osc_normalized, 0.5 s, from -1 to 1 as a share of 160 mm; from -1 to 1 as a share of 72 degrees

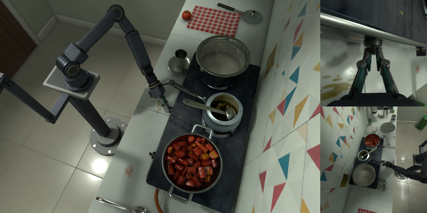R 572 50 58, 63 -49 -60, -1 -78 63, 9. Camera 767 -422 1093, -20 41 -89, 94 35 -6

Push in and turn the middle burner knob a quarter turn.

[-0.006, -0.007, 0.005, -0.271, 0.003, -0.002, 1.00]
